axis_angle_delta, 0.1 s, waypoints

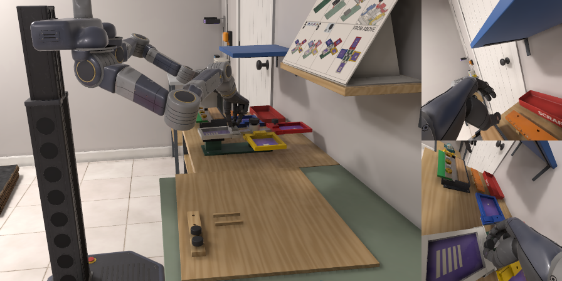R 539 -18 108, 0 0 -100, 69 73 1, 16, tips 18 32 124, 24 64 125, 6 62 125, -10 43 56, -22 42 51. L 562 434 158, 60 28 -75, -28 -80 -52, 33, tips 15 -23 124, 24 -71 125, 7 -71 125, -10 -41 66, -21 -39 60. Base. Camera 228 -1477 517, 14 94 -31, 99 -16 -2

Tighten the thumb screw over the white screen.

right position: 0.0 0.0 0.0; rotation: 0.00 0.01 -1.00 16.9; gripper: 0.2; thumb: 0.5 2.7 -1.1; index: -0.4 -1.6 -0.6; middle: 0.0 -1.2 -0.6; ring: 0.1 -0.1 0.0; little: 0.0 0.0 0.0
left position: 0.0 0.0 0.0; rotation: -0.52 0.84 0.13 0.5; gripper: 3.3; thumb: 0.0 -0.1 0.0; index: 0.0 0.1 0.0; middle: 0.0 0.1 0.0; ring: 0.0 0.0 0.0; little: 0.0 0.0 0.0
base: 0.0 0.0 0.0
